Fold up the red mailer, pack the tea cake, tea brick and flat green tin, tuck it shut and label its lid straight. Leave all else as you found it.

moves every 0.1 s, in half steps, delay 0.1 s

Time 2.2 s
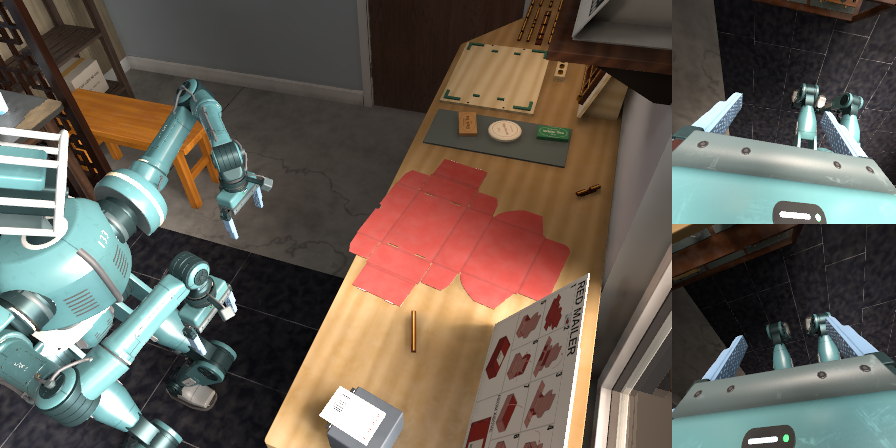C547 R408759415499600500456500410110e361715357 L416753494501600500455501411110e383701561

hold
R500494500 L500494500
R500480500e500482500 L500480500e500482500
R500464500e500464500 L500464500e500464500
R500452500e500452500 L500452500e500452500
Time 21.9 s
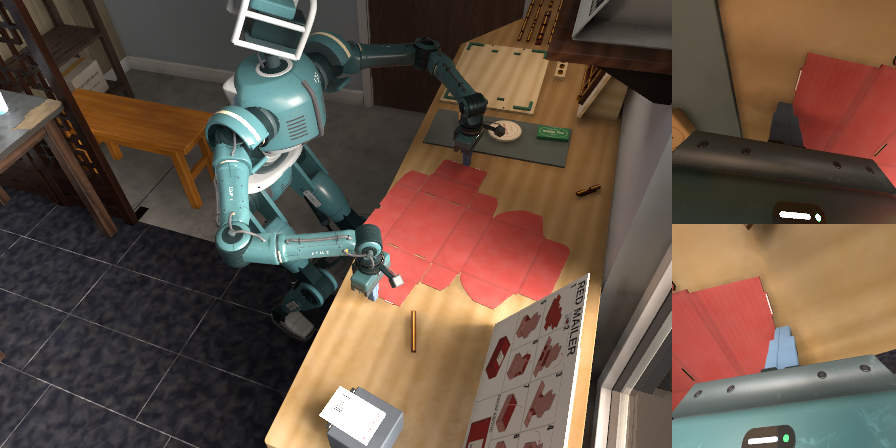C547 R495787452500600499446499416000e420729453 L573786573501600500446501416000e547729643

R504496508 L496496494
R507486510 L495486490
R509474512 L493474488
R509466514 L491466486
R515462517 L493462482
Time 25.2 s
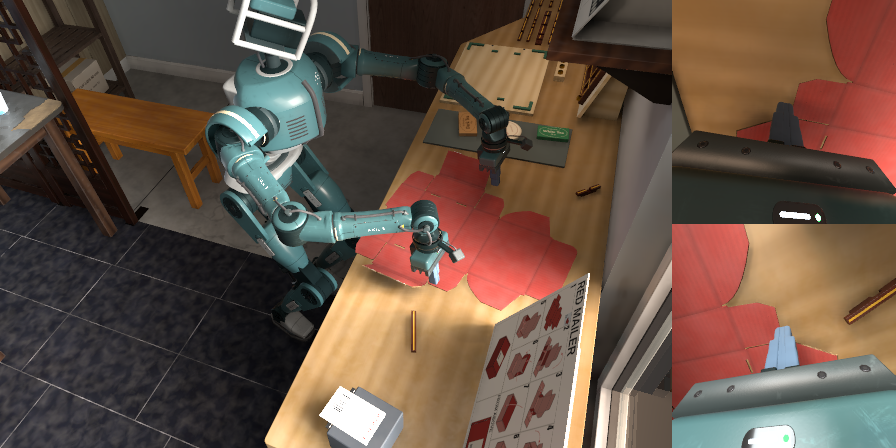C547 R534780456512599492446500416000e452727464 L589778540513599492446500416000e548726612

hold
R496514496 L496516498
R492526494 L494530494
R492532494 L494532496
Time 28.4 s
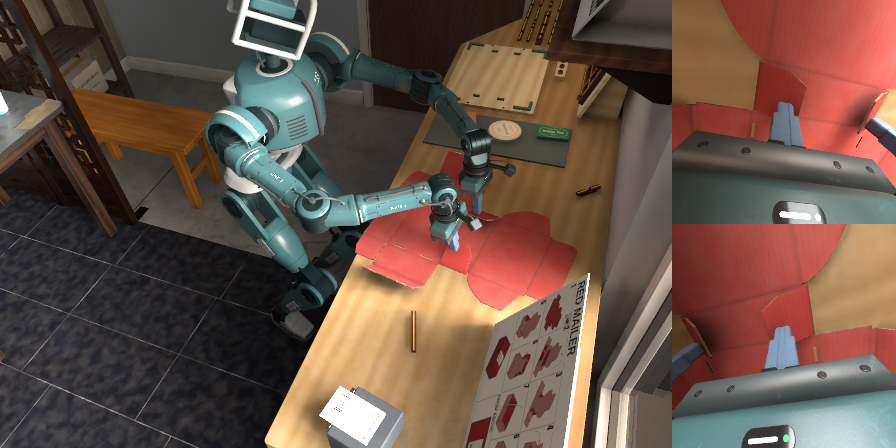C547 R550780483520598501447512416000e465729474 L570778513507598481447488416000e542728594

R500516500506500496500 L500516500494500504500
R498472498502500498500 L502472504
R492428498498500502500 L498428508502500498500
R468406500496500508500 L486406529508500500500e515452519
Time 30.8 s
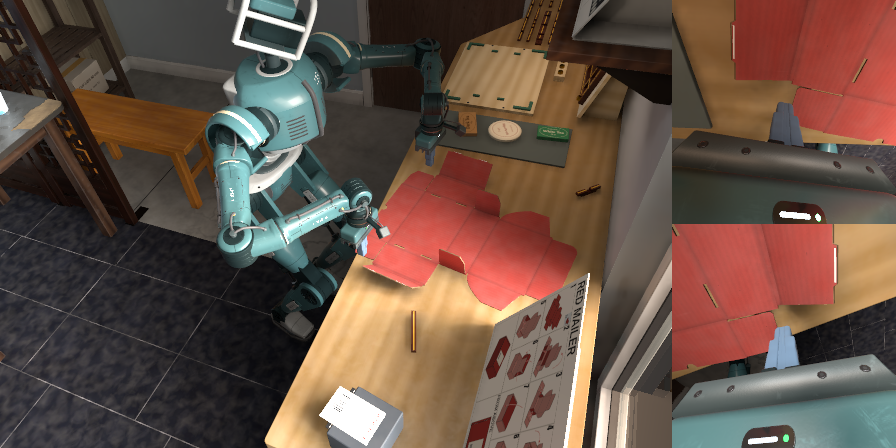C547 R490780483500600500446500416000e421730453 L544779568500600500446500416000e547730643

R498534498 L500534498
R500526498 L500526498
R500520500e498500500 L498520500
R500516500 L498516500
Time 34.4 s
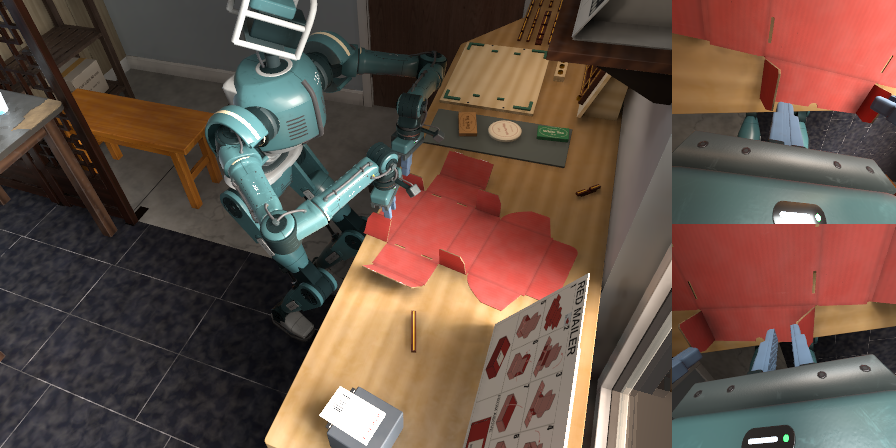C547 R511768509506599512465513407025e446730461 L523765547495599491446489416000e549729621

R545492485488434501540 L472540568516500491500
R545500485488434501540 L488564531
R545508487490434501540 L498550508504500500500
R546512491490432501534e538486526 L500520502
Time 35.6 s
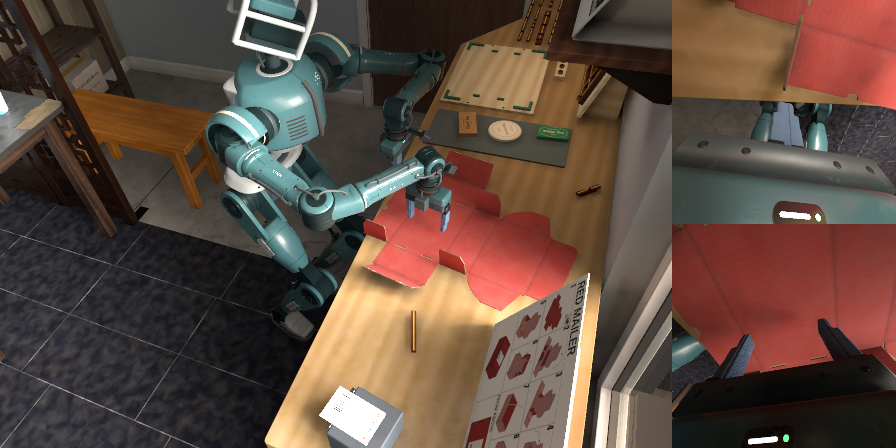C547 R535779507499600500583501445090e467727476 L518774559500600500446500416000e549730626

hold
hold
R502516500 L506506502
R502534500 L512514501
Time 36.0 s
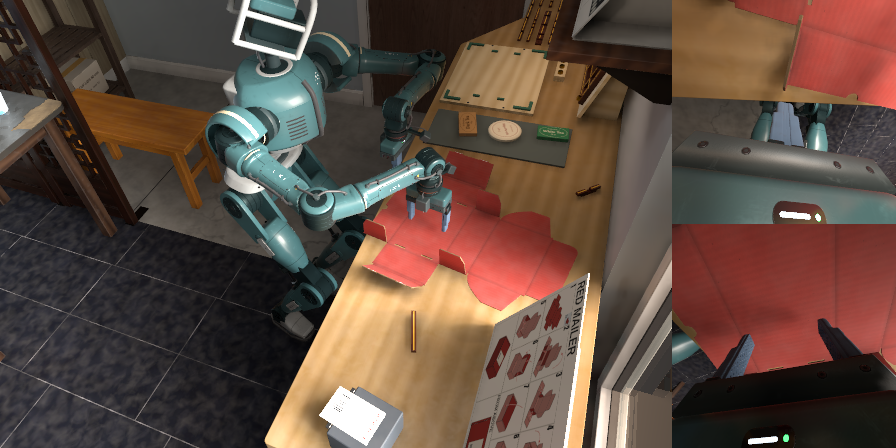C547 R535780507500600500584500446090e467728476 L518774559500600500446500416000e549730626

R502538502 L514516499
R502530500 L510512497
R500526500 L508510496
R500522500 L508510496
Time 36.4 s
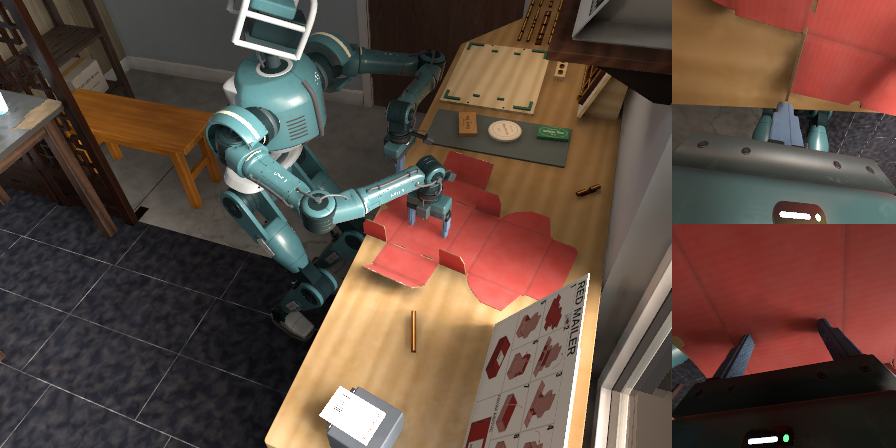C547 R536786507500600500584500446090e467731477 L521777558500600500446500416000e549731627

R500524500 L512502491
L517492489
L521478487
L525468483
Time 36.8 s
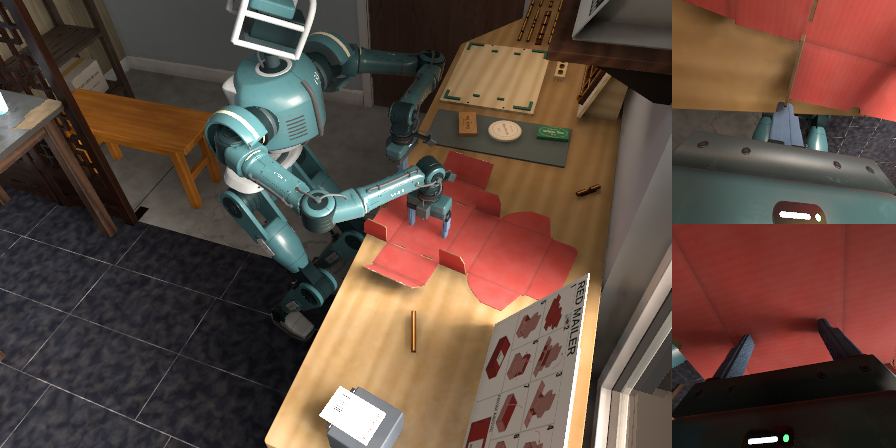C547 R536786507500600500584500446090e467731477 L523777557500600501446500416000e549731627

L531466480
L537468478
L541474474498500498500
L542480471
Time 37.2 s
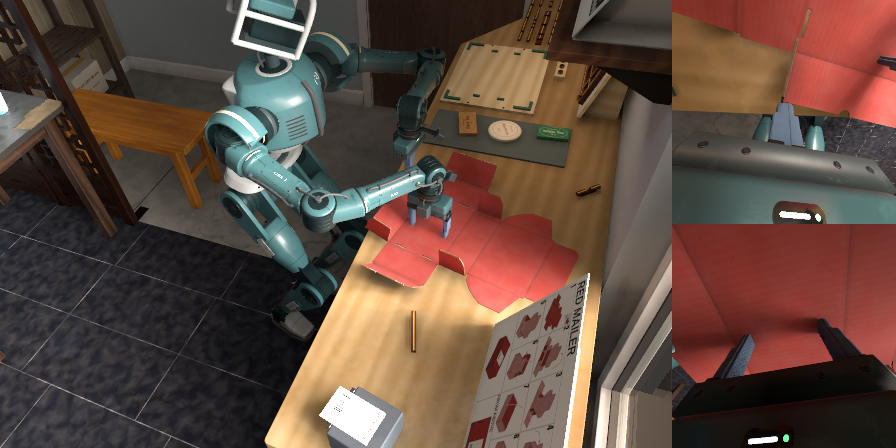C547 R536786507500600500584500446090e467731477 L528769554499600501446500416000e549728625

L544486471
L548494469
L548504469
L546514471
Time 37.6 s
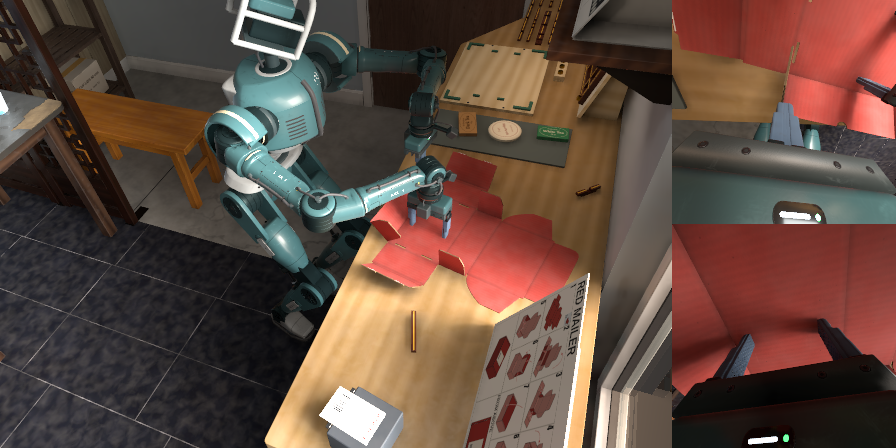C547 R536786507500600500584500446090e467731477 L536765548500600500446500416000e550725621

L545522473
L545524473
L548500471496500494500
L554472467491500486500e501472488
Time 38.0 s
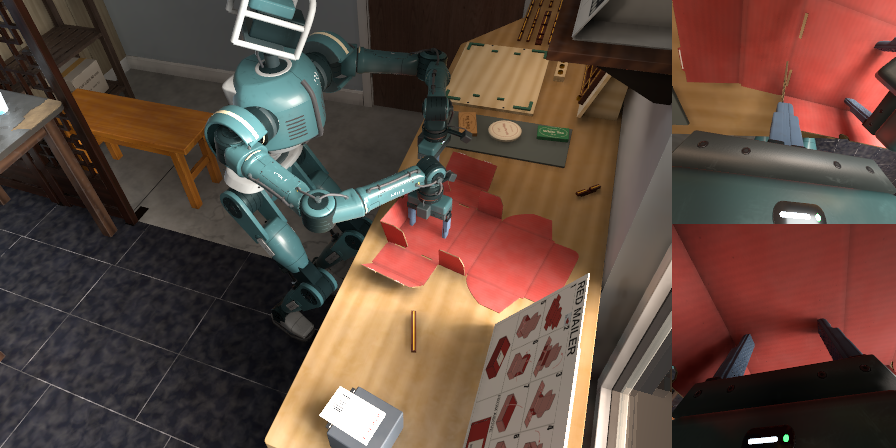C547 R536786507500600500584500446090e467731477 L545766543501600499446500416000e549725617

Re498502498 L577464449487500479500
L598482434487500477500
L610498429485500477500
L612504427485500477500
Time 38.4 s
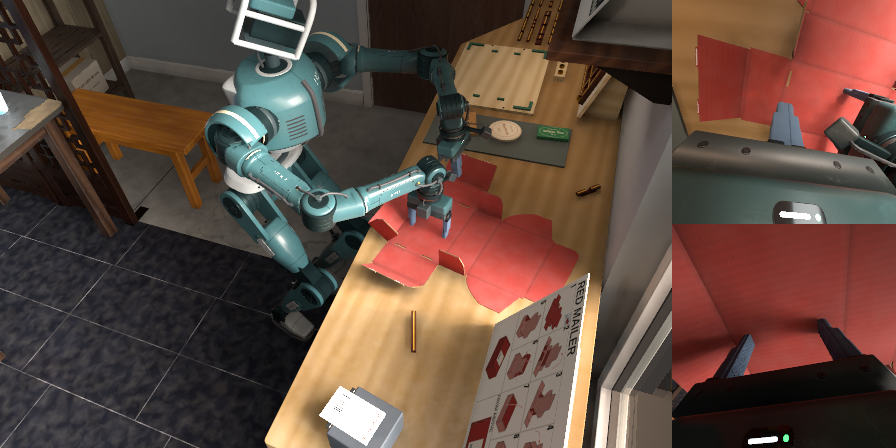C547 R536786507500600500584500446090e467730477 L562760532515598490446500416000e549720612

L612502425485500475500
L610508427485500477500
L596530436489502485500
L581556447494500492500
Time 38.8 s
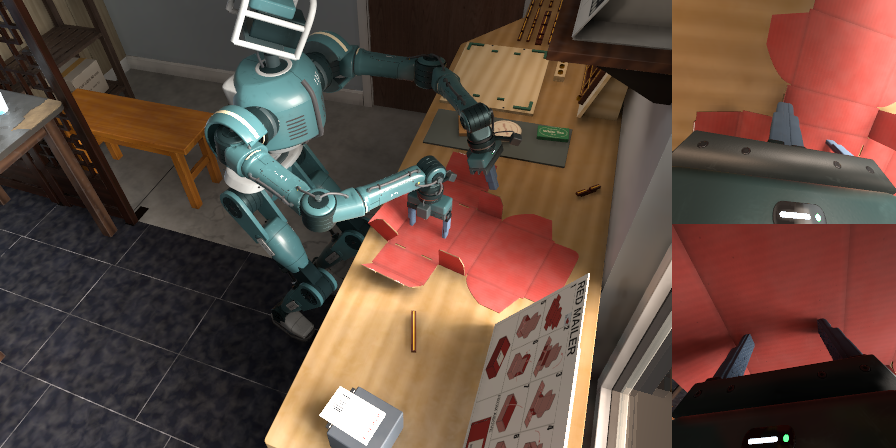C547 R536786507500600500584500446090e467730477 L585761518530593481446500416000e546720601

L546576469500500502500
L515580489506500508500
L494560502
L486528507
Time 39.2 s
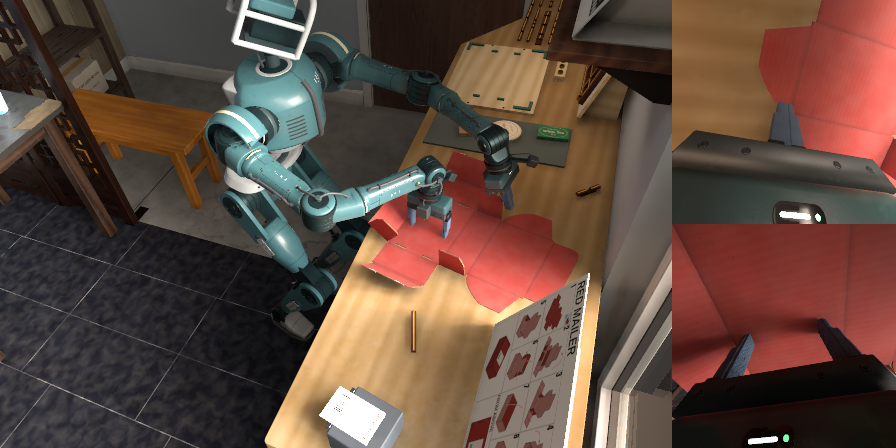C547 R536786507500600500584500446090e467730477 L592776512528594482446500416000e540724588

L483504513500500502500
L477498513e514498531
L471490516e516492537
L469482518
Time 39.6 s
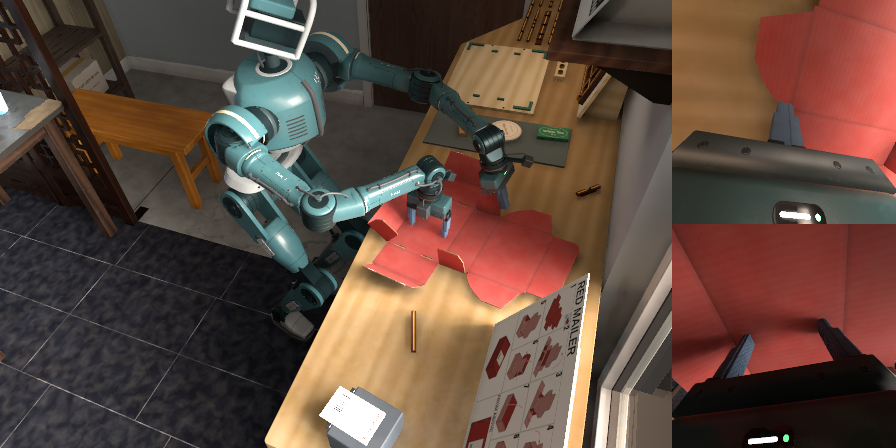C547 R536786507500600500584500447090e467730477 L589775514528594481446500416000e542726592

L469480518
L471482518
L469482518
L467484518
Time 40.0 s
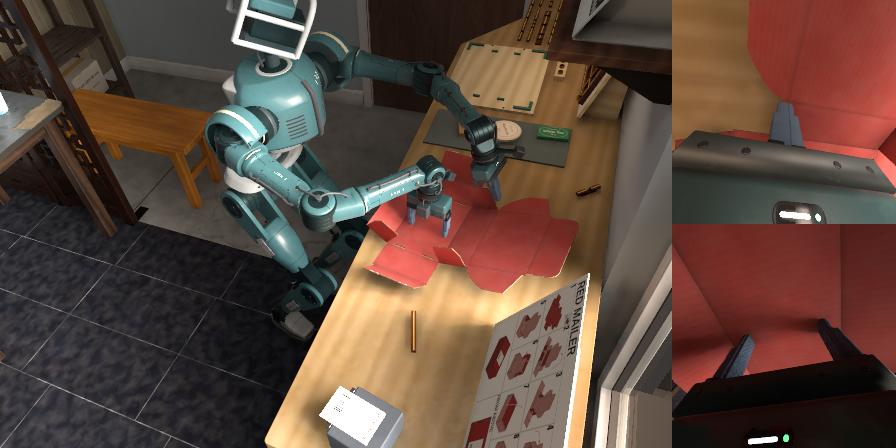C547 R536786507500600500585500447090e467730477 L584769518529594481446500416000e545724598

L463490522
L463494524
L463500524
L463506522
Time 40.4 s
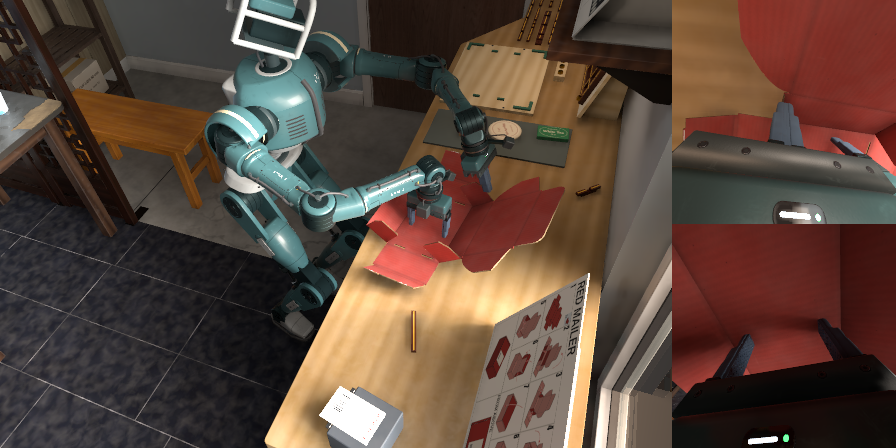C547 R536786507500600500585500447090e467730477 L578765522529594481446500416000e547723604

L463512524
L461516524
L463522524e506504526
L467526522
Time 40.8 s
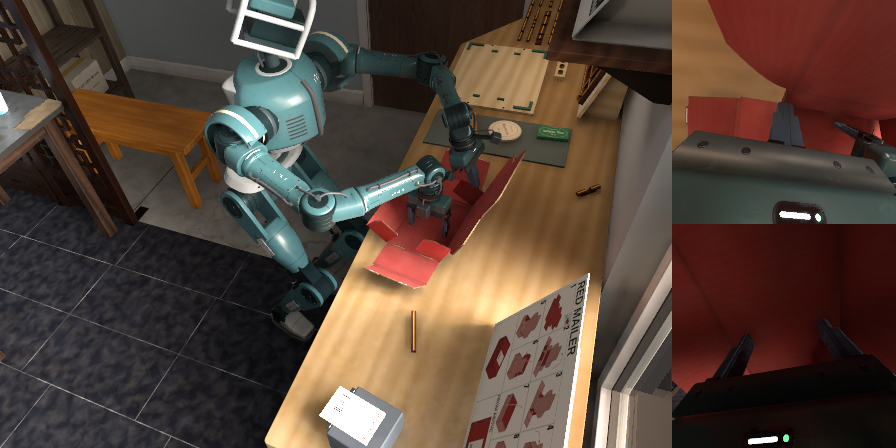C547 R536786507500600500585500447090e467730477 L570764527528594481446500416000e548723610

L475530517
L483532513
hold
L500524502
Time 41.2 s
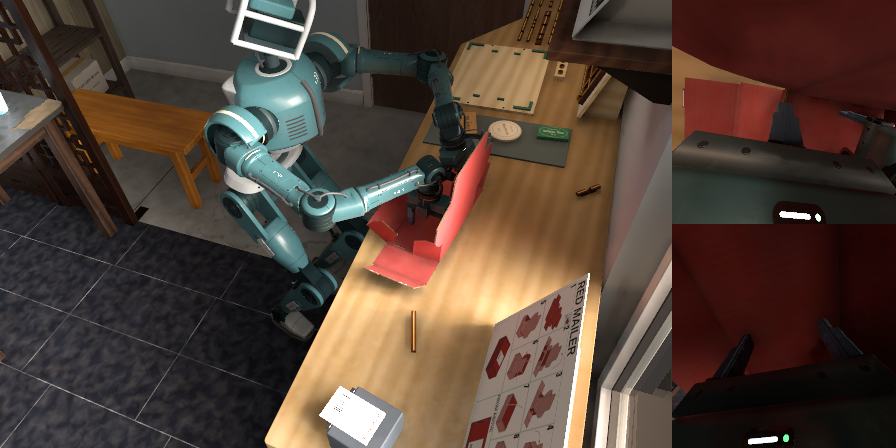C547 R536786507500600501585500447090e467731477 L565766530528594481445499416000e549724614

hold
hold
R500514496 L502522502
R498500496498502500492 L498522504
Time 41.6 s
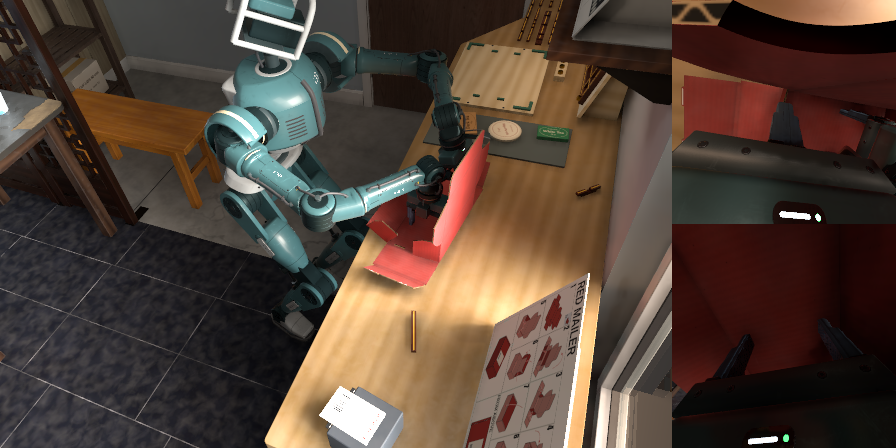C547 R536786507500600501585500447090e467731477 L565766530527594482445500416000e549724614

R494458494498500498500
R488412493498500496500
R479382491498500496500
R467386488498498496500
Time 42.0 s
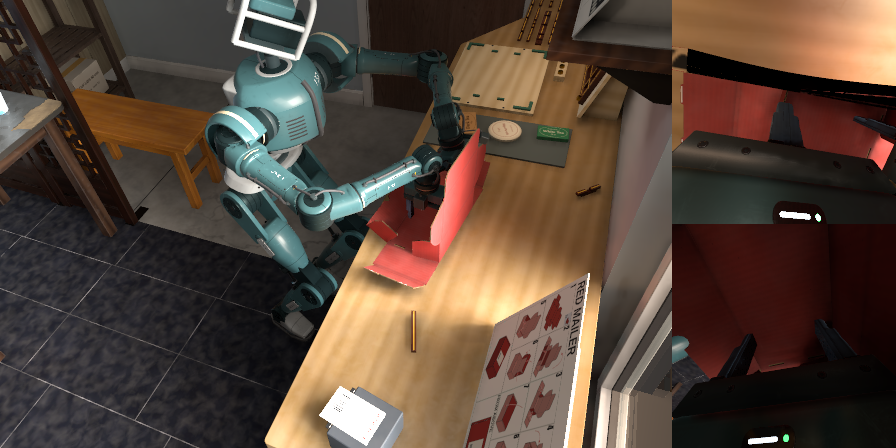C547 R534774506502600499584498447082e466727475 L564767530527594482445499416000e549724615

R437418482498498496500e451460455
R404454474498498496500
R386486469498498496500
R388506470
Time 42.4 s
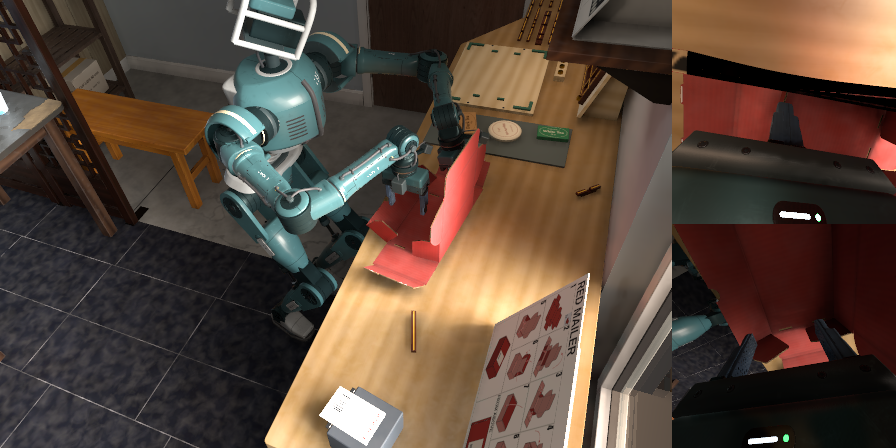C547 R518759502506600497585494448082e456719465 L564767530527594482445499416000e549724615

R423534476498500498500
R463554482
R495550486
R513530487
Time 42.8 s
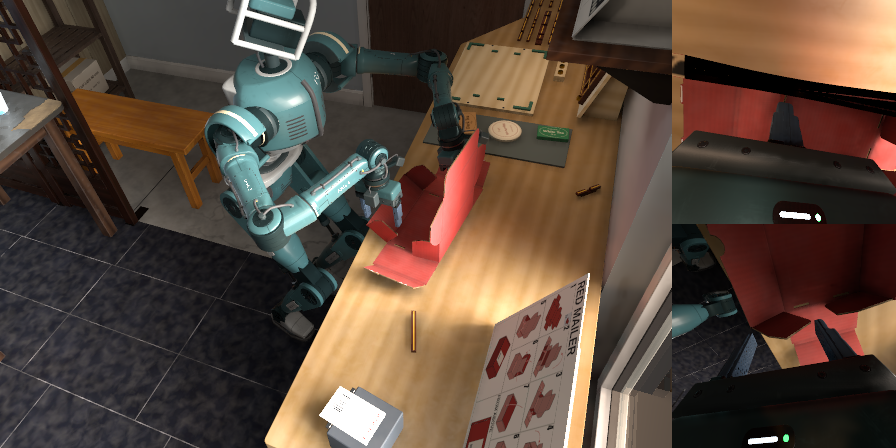C547 R504766498508600496585491448082e440722457 L564767530527595482446500416000e549724615

R521516489
R523506487
R531498480
R539496476
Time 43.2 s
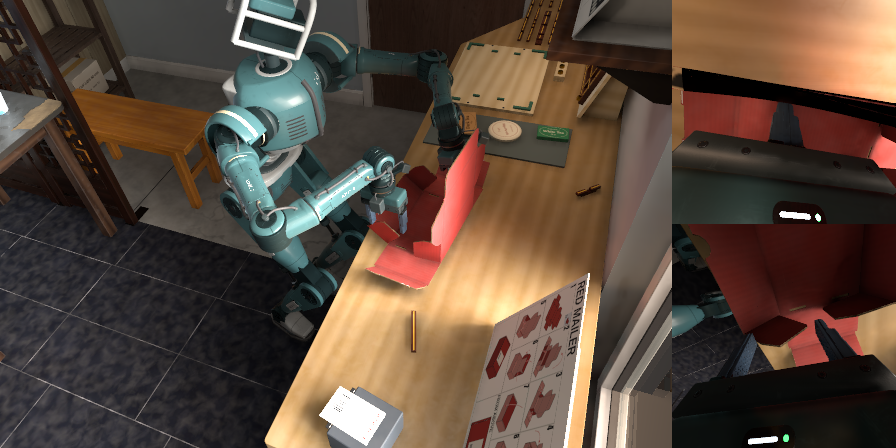C547 R508768495507600496585492448083e441724458 L564767530527594482446500416000e549724615

R543502475
R541506476
R539510476
R537514478e514496507
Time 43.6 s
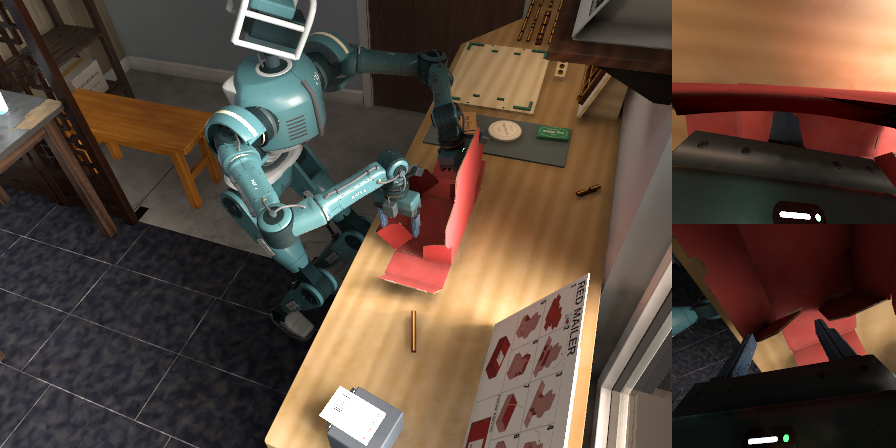C547 R516767490506600496585493448083e445723460 L564767530528594482446499416000e549724615

R533522480500500502500
R527522484504500508496
R518520491507500510500
R508512498504500508500 L500512504
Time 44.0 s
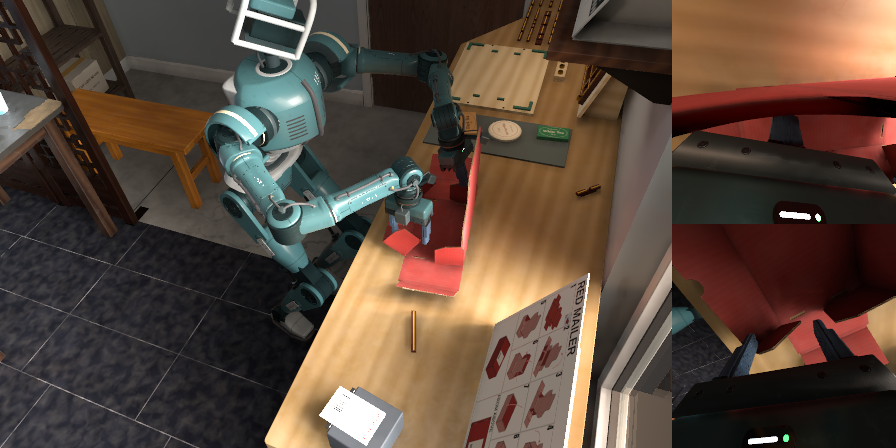C547 R522771487502600499586497448079e450723462 L564767530528594482446499416000e549724615

R502508500 L501486512499500510500
L504458528495500520500
L514454561492502527500
L521476593492502531500
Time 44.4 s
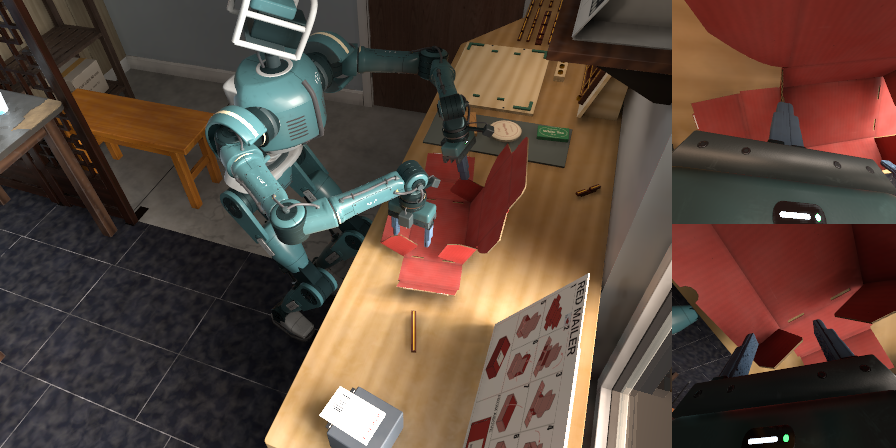C547 R523772487500600500586500448079e452724463 L565761534519596479446492416000e549723618

L526498611492502531500
L527506613492502531500
L526512611492502531500e482506599
L528520603492502529500
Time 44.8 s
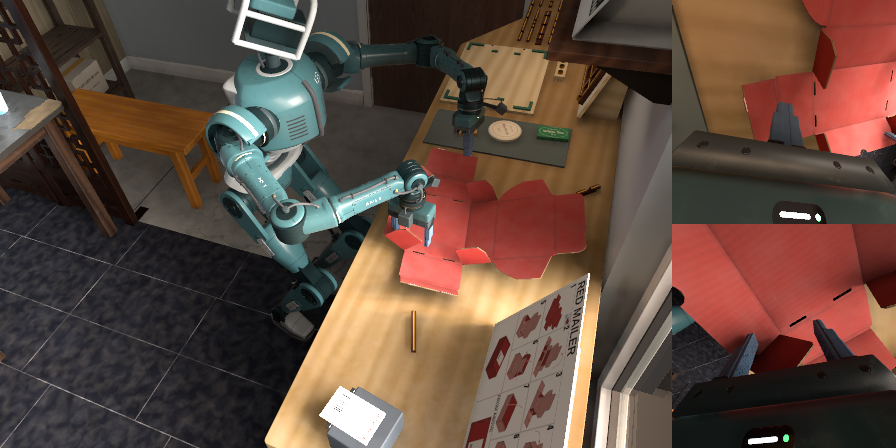C547 R523772487500600500586500448079e452724463 L570761557497596473448475418000e549725638

L529534582491502525500
L525542557493502520500
L516530527497500512500
L505512510
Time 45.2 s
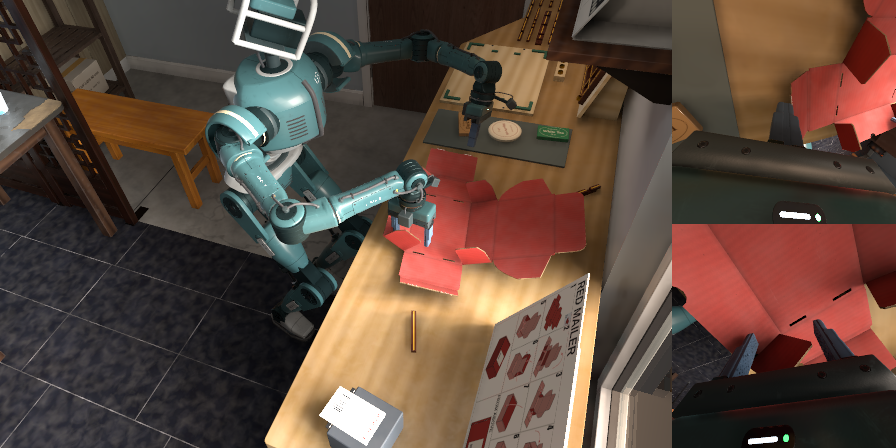C547 R523772487500600500586500448079e452724463 L575767572481593468452462421000e545728652

hold
hold
hold
hold
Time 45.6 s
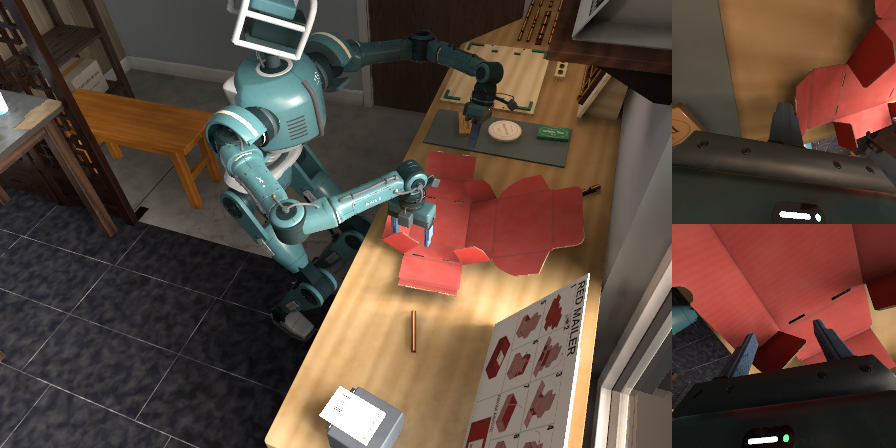C547 R523772487500600500586500448079e452724463 L575768573481593467452462421000e544728652

hold
hold
R526510502500484500526 L500480492502518496500
R552520503500468500500 L497462484502536494540
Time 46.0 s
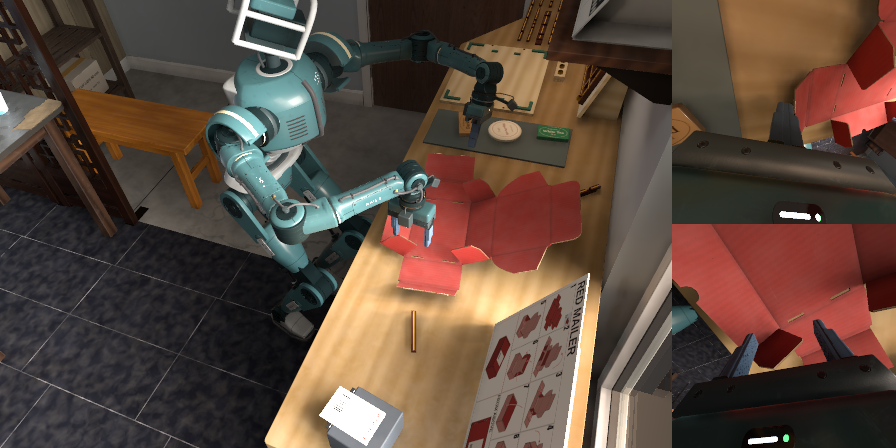C547 R523772487500600500586500449079e452724463 L575768573481593468452463421000e544728652

R564530504500462500500 L496454472502550492540
R560534505500466500500 L496460462501556490540
R544542503500476500500 L497470450503558490540
R528550502 L499482440503560490540
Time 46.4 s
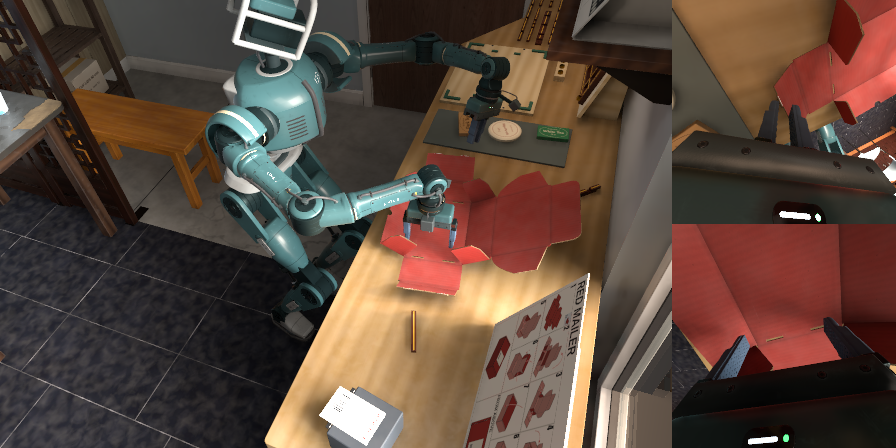C547 R536778488499600500596501472105e461725470 L575759566477595477424468444021e548725642

R512544499 L500492434501558490540
R504534500500500498500 L500496430501558488540
R500528500 L500498430501558488539
R498524500 L500500430503558488500
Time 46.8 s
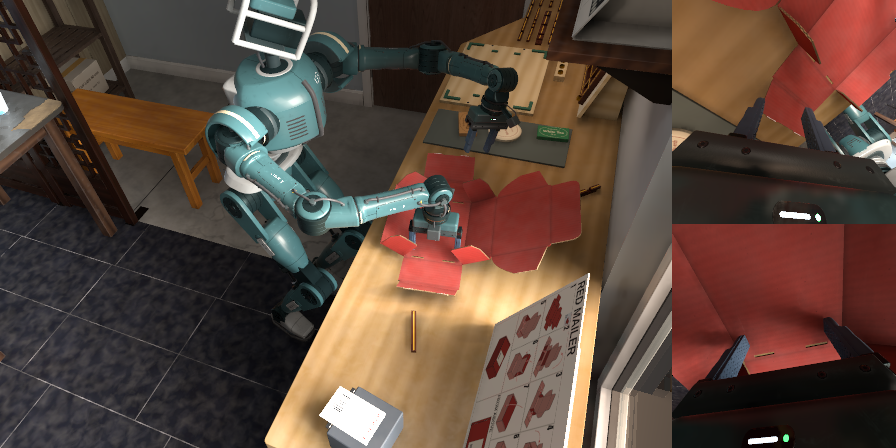C547 R538786488500600500597500475105e464729474 L575757552477597489405475481057e550722623

R490524507500508500500 L502500428501558490500e484470405
R481524513500518500500 L502500428501558490500
R475524519500522500500 L502498430501558488500
R473524522500524498500e479510483 L500498432501558488500
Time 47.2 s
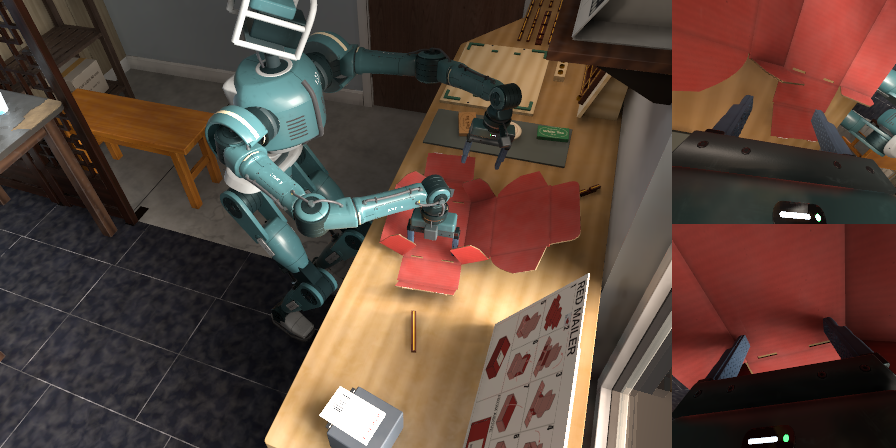C547 R536786489499600500595500467103e463730473 L575757537482598500404482521083e547716603

R473524524502522498500 L500500438501550490500
R473524526502522500500 L501500448502542492500
R473524524500524500500 L502500472500524496500
R473524522500522500500
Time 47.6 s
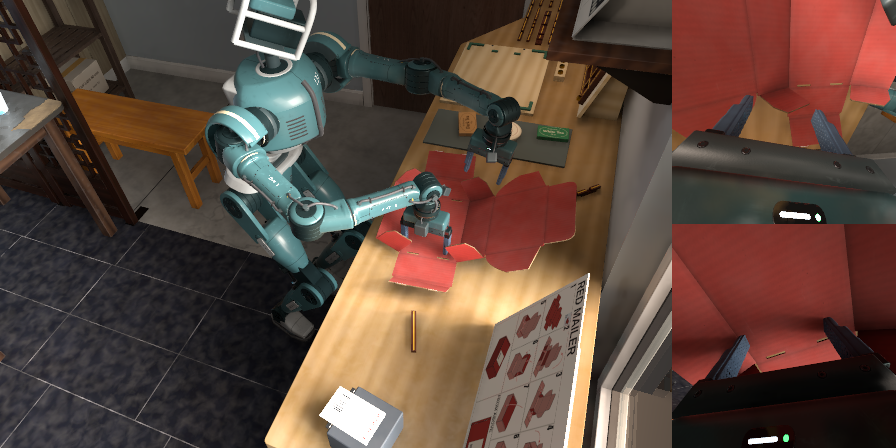C547 R532786492500600500589500454104e460730470 L574756526489599507416487552083e538712584

R481524517500514500500 L504500498500500498500
hold
hold
R494524506 L502502500
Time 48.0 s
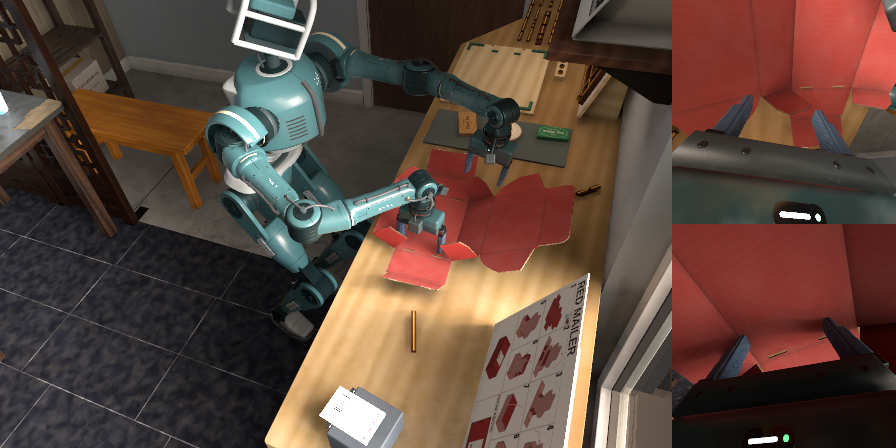C547 R529786494499600500585500447103e459731469 L575756525490599507416488553083e536712582

hold
hold
L502502498
L502504498
hold
